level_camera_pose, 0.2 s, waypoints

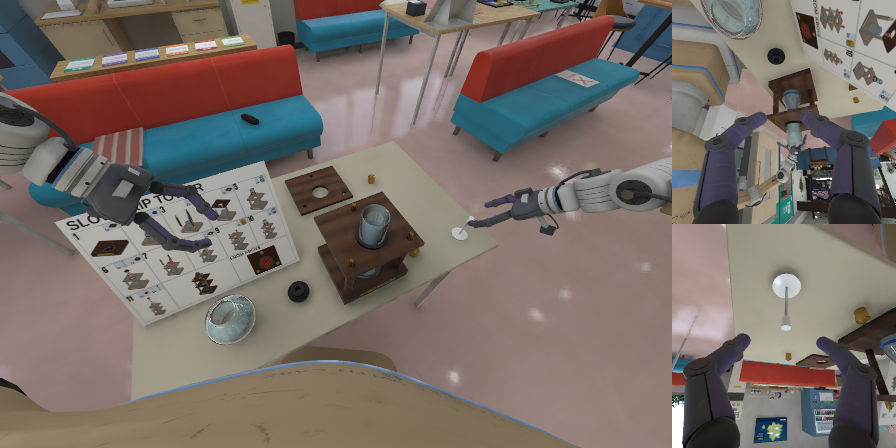R 407 514 406, -39 82 42, -73 0 -68, 78, tips 0 -48 146, 0 47 147. L -227 335 234, 57 82 6, -10 0 100, 40, tips 0 28 146, 0 -28 147. Base. Head 4 54. Camera 634, 0 81 58, 100 0 0
R602628352461582542427500432078t500500500i500500500 L443584309557582506490500600040t500500500i500500500 B500500500 E500500

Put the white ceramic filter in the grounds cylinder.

R600635353461582542427500432042t500521500i500480500 L443584308557582506490500600040 B500500499
